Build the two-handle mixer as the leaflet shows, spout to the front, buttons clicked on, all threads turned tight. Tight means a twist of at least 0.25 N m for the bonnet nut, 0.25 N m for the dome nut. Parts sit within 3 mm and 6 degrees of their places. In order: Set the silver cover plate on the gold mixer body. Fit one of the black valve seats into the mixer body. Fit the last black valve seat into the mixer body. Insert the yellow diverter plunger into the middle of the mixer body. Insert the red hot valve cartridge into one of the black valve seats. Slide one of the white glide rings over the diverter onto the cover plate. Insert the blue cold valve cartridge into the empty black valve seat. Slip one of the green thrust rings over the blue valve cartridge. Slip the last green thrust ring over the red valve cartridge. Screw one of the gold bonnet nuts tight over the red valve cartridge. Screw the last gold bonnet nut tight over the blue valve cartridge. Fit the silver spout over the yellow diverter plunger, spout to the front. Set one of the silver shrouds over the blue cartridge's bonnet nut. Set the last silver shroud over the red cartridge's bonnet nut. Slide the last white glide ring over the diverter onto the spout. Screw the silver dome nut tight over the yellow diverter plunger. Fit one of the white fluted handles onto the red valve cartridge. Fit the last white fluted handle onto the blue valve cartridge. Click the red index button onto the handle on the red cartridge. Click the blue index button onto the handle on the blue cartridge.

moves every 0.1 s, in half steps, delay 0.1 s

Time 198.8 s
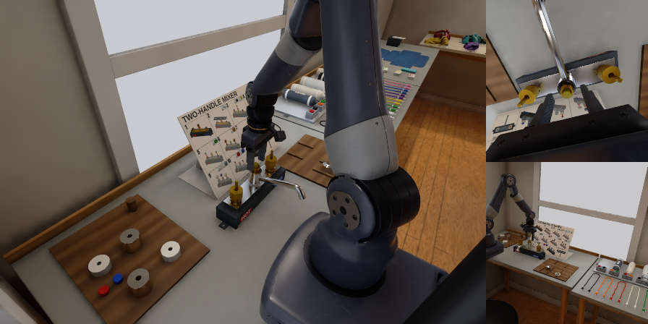C537 R514627415500600500443500418058e536500372

R444458464
R425476452
R415492444
R412500443
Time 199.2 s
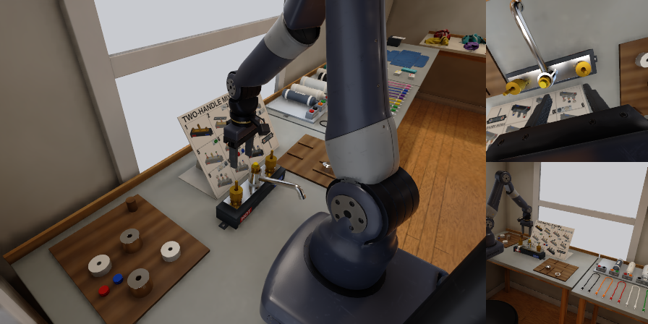C537 R501619406501600500443500418064e534497363

R413506445
R415512444
R413516445499502502500
R413518445
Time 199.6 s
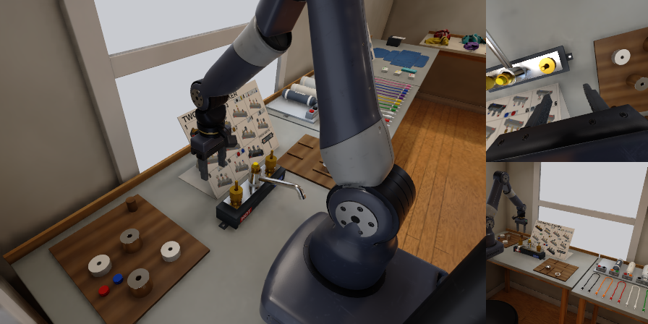C537 R481621394501600500443501418064e524498359

R415522444
R417524446500500500500
R415526446
R415528446
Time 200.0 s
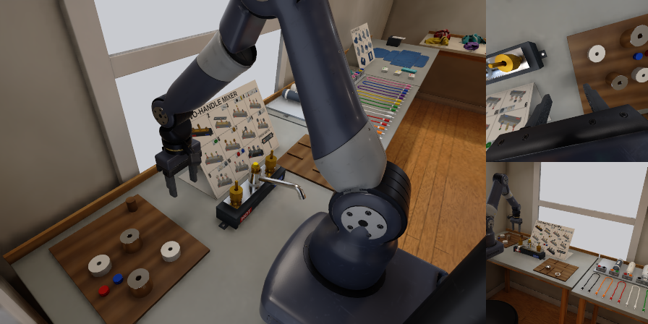C537 R462626382501600500442501419064e512503356

R418532448
R420534447499502502500
R422538449
R427542454
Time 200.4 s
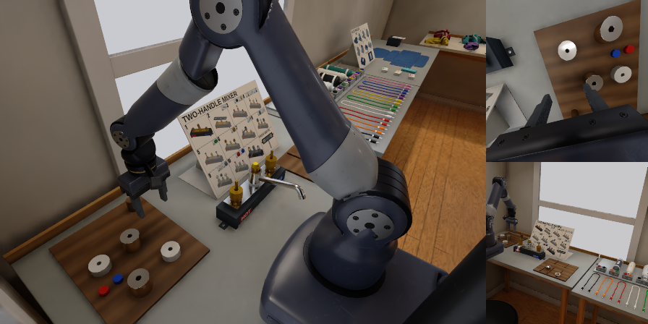C537 R443633371501600500441500419064e498512352

R439544459
R451542468
R471534482
R488526493
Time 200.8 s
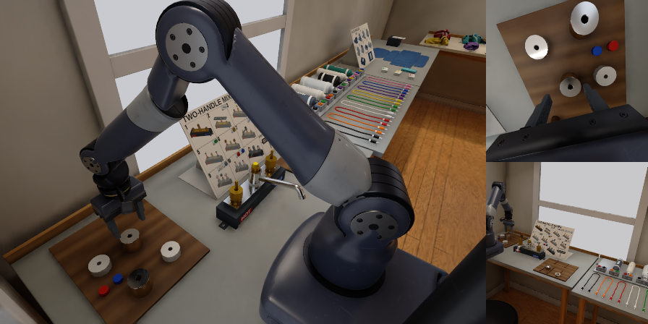C537 R430643363501600500441500419064e487522348

R497514497
hold
hold
hold
hold
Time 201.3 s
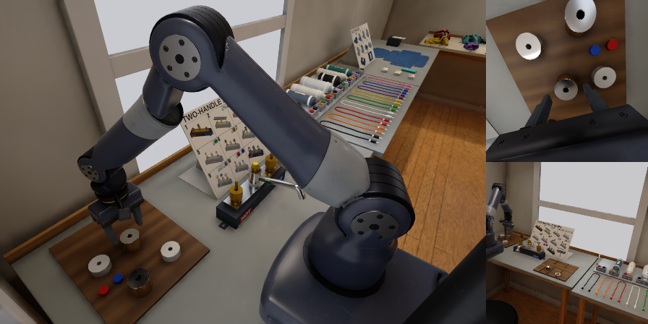C537 R429646362500600500441500419064e485525348

hold
R504496501
R505496503
hold
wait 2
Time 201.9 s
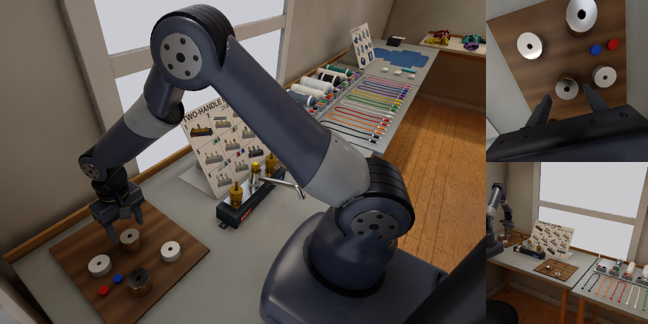C537 R429646362500600500441500419064e485525348

R502512500
R502526500
R502534500
R502532500
R502528500
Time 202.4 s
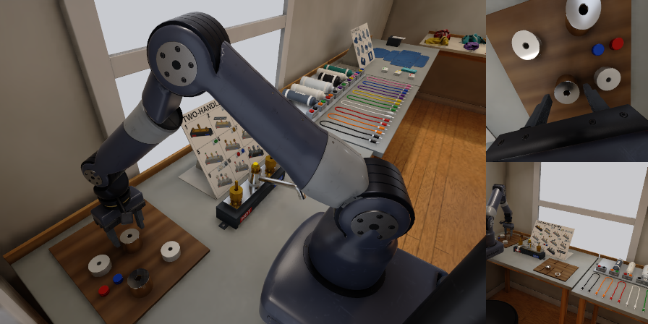C537 R429651362500600500441500419064e483528349

R502522501
R504514501
R502508500
hold
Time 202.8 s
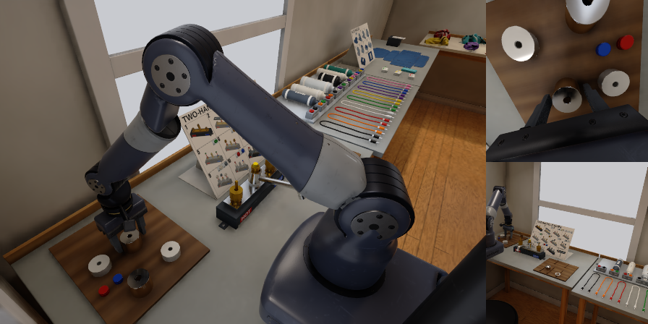C537 R429656362500600500441500419064e481532349

hold
R504498501500500500475
hold
hold
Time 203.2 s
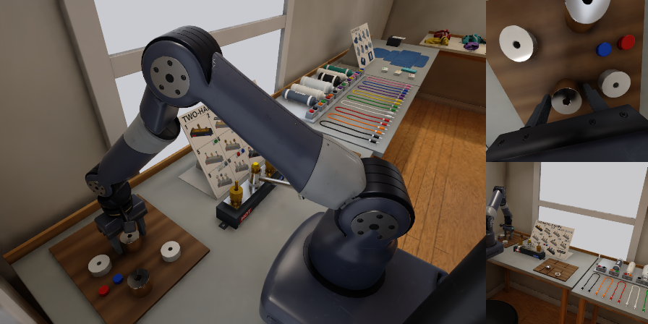C537 R429657362500600500441500419060e480532349

hold
hold
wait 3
R502482500
R505462503
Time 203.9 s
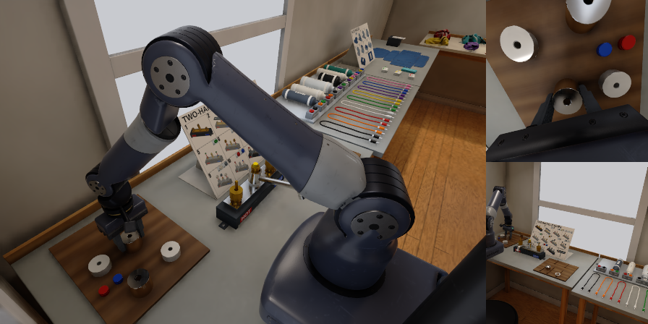C537 R429657362500600500441500419049e480532349

R517440512
R532428523
R552428537
R569438549
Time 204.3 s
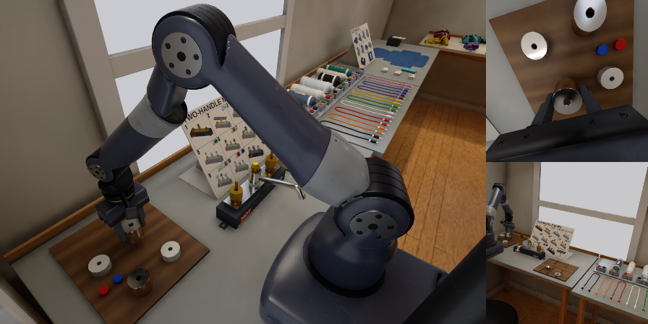C537 R433645365500600500441500419049e487523350

R577448556
R579454557
R580458559
R582462560
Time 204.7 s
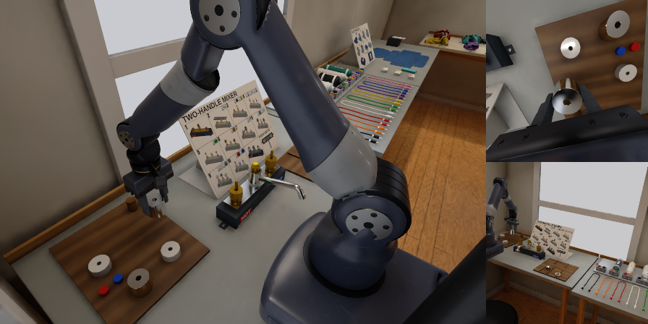C537 R449633376500600499441499419049e500511354

R584466560
R584468560
R582470560
R585472562
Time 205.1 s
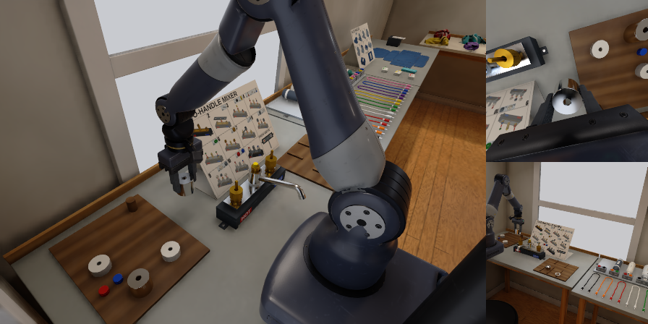C537 R467626389500600499441499419049e513504359

R584474560
R585476562
R585478562
R583480562
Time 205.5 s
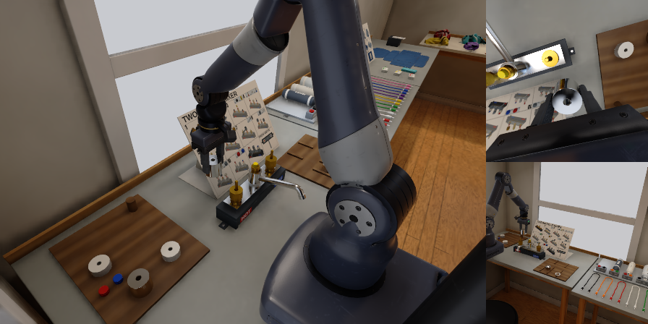C537 R485620403500600499441499419049e525499362

R583484562
R585486564
R585488564
R585492562
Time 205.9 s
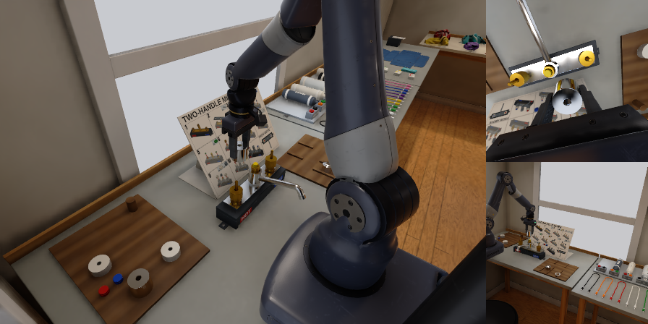C537 R504617416500600499441499419049e534498366

R587498562
R585506562
R570520553
R550536537
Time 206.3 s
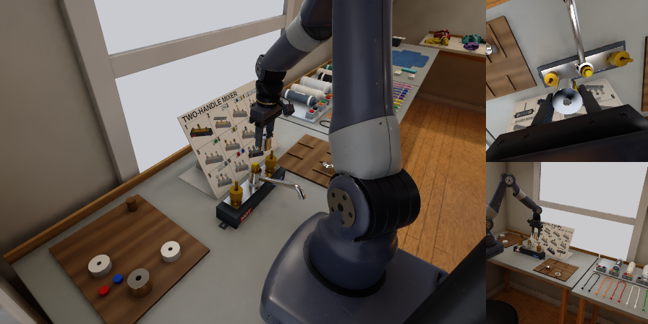C537 R523616430500600499441499419049e542499373

R527552520
R508558506502500500500
R500548500
R500530498
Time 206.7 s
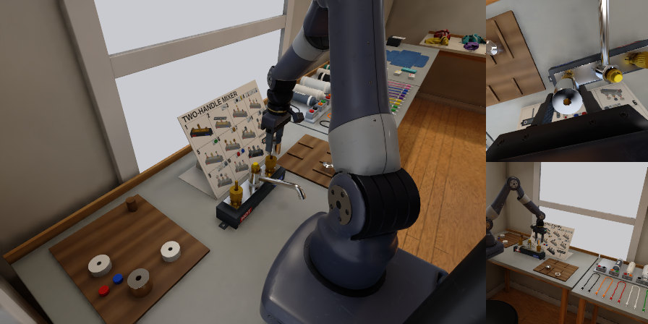C537 R530627435500600499441499419049e543505382

R500514498
hold
hold
hold
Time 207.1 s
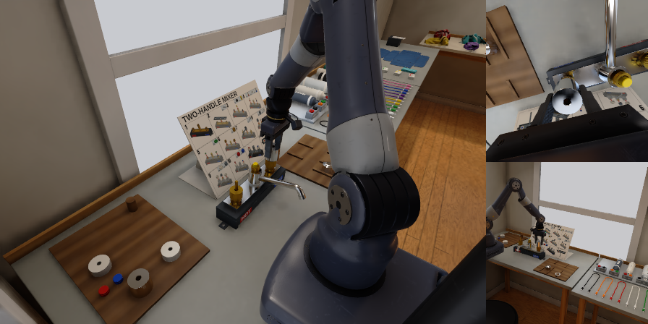C537 R530631435500600500441500419049e542507385

hold
R500498498
R499500496
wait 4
R500500500
R500502500
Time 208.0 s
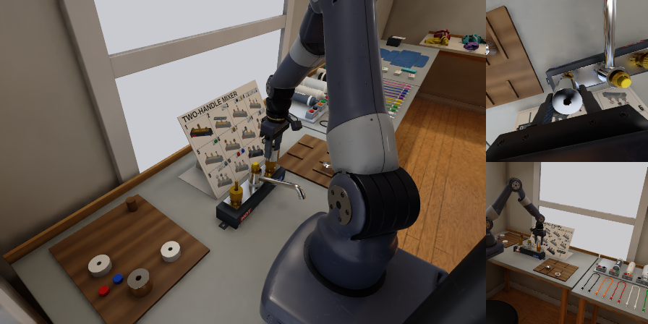C537 R529631435500600500441500419049e542507384

R500504500
R502506500
R502506500
R500504498
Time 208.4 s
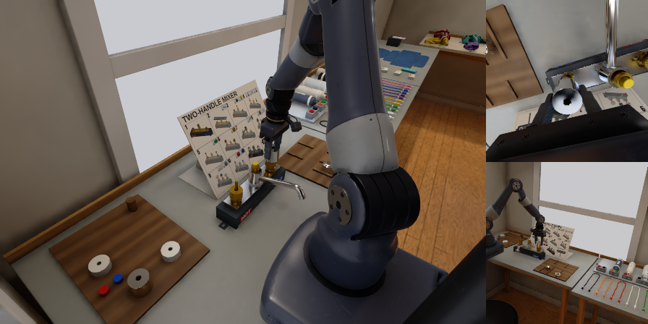C537 R529633435500600500441500419049e542507385

R500504498
R501504498
R502504500
R500504500
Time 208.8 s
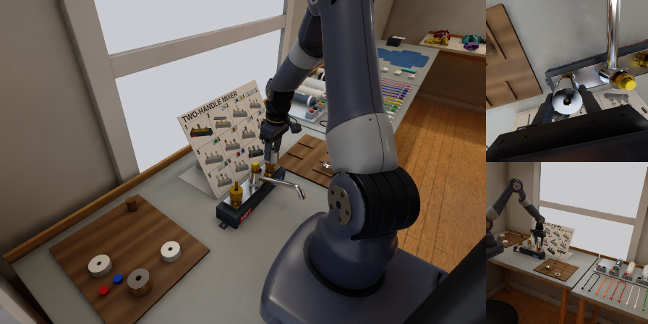C537 R529634435500600500441500419049e542508386

R500506500
R500506498
R501508498
R501510498
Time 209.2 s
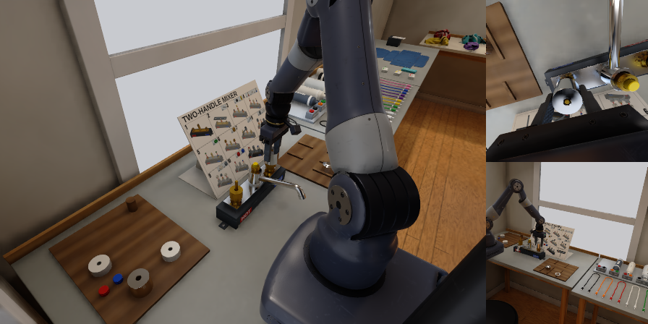C537 R529635435500600500441500419049e542509387

R500510500
R500510500
R500510500
R501510498
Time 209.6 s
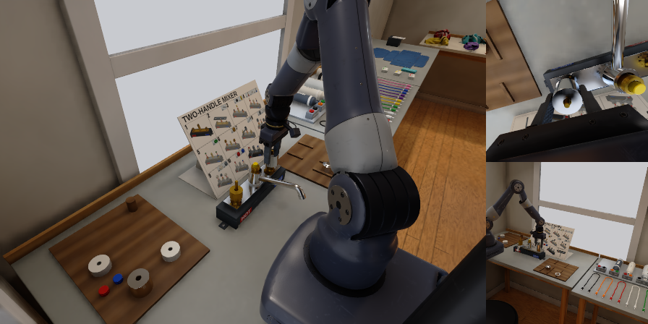C537 R529638435500600500441500419049e541510388

R501510498
R500510498
R500510500
R500510500
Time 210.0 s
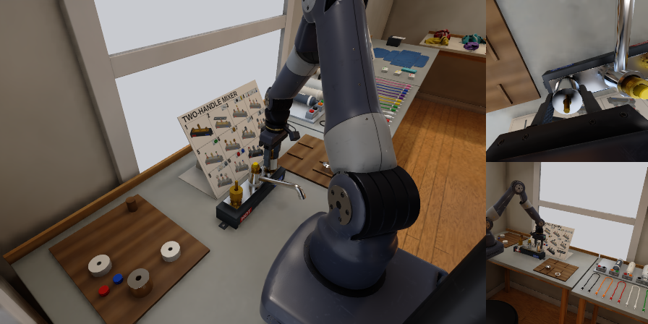C537 R529640435500600500441500419049e541511390

R502508500
R501506498
R500504498
hold
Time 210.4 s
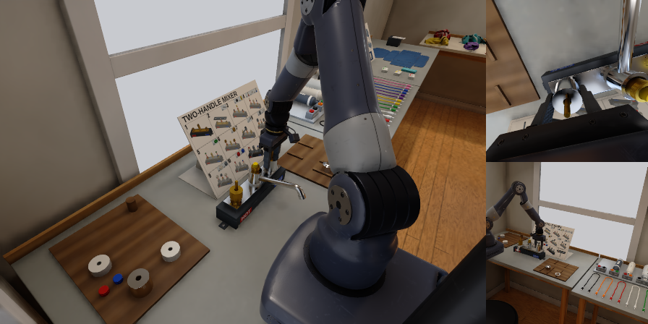C537 R529642435500600500441500419049e541513391

hold
hold
R502502500500500500513
hold
hold
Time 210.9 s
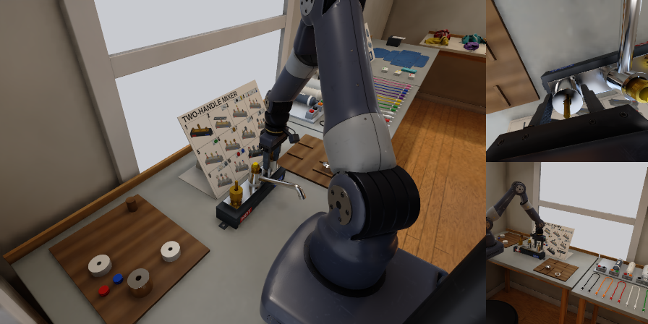C537 R529643435500600499441500419059e541513391

hold
R500492498
R500478498
R500464500
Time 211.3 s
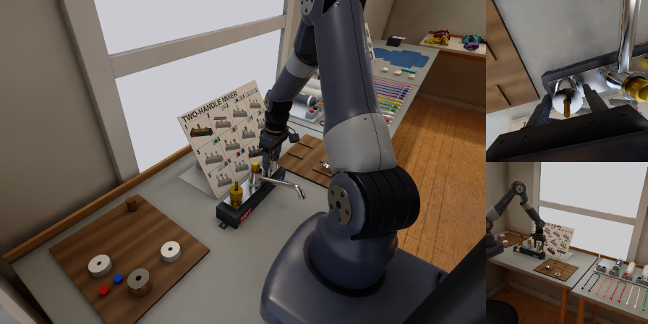C537 R529641435500600499441500419062e541513391

R502452500
R496444491500500500503
R482440476
R467446458
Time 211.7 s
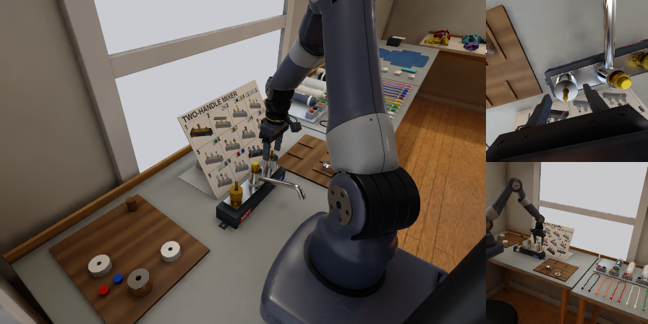C537 R528631434500600500441500419065e542507385

R451460440
R441474426
R436482421
R436490421
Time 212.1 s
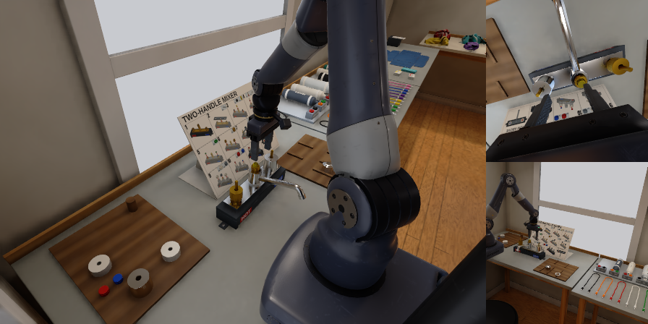C537 R517623420500600500441500419065e539500372

R435496419
R436500421
R436502421
R436504421
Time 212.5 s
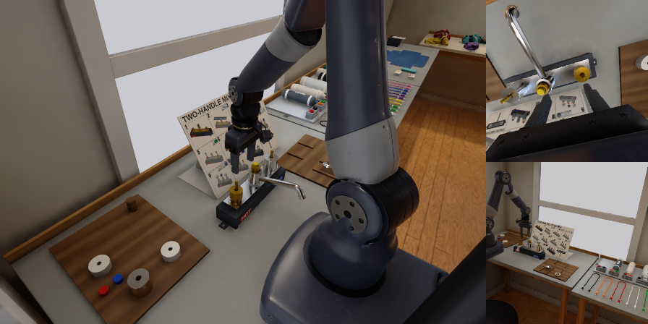C537 R503622403501600500441500419065e534497363

R436508423
R436510423
R436512421
R436514421
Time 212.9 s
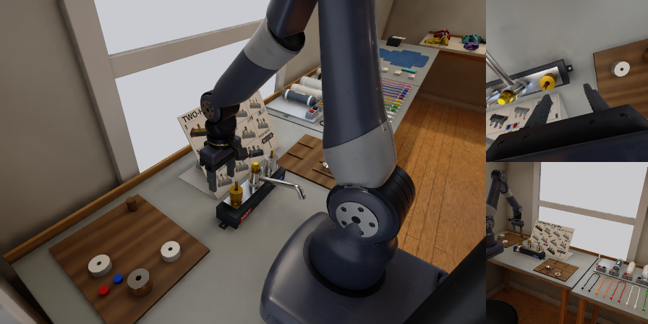C537 R488624386501600500441501419065e527496356

R436514421
R436516423
R436518423
R436520423
